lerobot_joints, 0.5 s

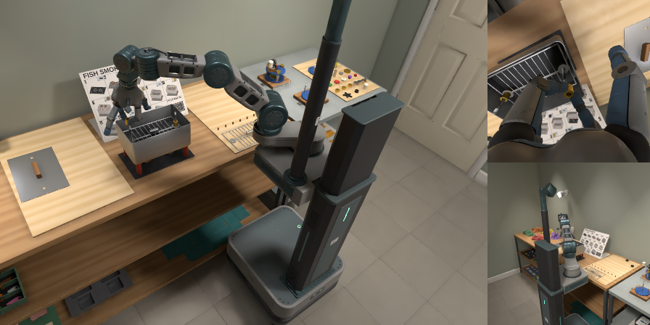R joints -59 -5 43 51 32 76 11, 438 575 231, 17 7 -98, 92 36 19, 12, tips 0 -15 156, 98 0 155, 0 16 156, -98 0 155. Torso joints 593. Base. Camera -645 931 1063, 55 -48 -68, -59 -80 9
{"j1.pos": -58.9, "j2.pos": -5.1, "j3.pos": 42.9, "j4.pos": 51.2, "j5.pos": 31.9, "j6.pos": 76.1, "j7.pos": 10.9, "grip.pos": 7, "thumb_x.pos": 0.0, "thumb_y.pos": -14.7, "thumb_z.pos": 156.4, "index_x.pos": 97.6, "index_y.pos": 0.0, "index_z.pos": 155.4, "middle_x.pos": 0.0, "middle_y.pos": 16.2, "middle_z.pos": 156.3, "ring_x.pos": -98.0, "ring_y.pos": 0.0, "ring_z.pos": 155.5, "t1.pos": 592.7, "forward.pos": 0.0, "left.pos": 0.0, "turn_left.pos": 0.0}

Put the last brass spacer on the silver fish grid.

{"j1.pos": -62.4, "j2.pos": -0.9, "j3.pos": 47.2, "j4.pos": 44.1, "j5.pos": 38.4, "j6.pos": 80.5, "j7.pos": 3.4, "grip.pos": 0, "thumb_x.pos": 0.0, "thumb_y.pos": -2.1, "thumb_z.pos": 149.5, "index_x.pos": 97.6, "index_y.pos": 0.0, "index_z.pos": 155.2, "middle_x.pos": 0.0, "middle_y.pos": -3.8, "middle_z.pos": 144.7, "ring_x.pos": -98.1, "ring_y.pos": 0.0, "ring_z.pos": 155.4, "t1.pos": 593.7, "forward.pos": 0.0, "left.pos": 0.0, "turn_left.pos": 0.0}
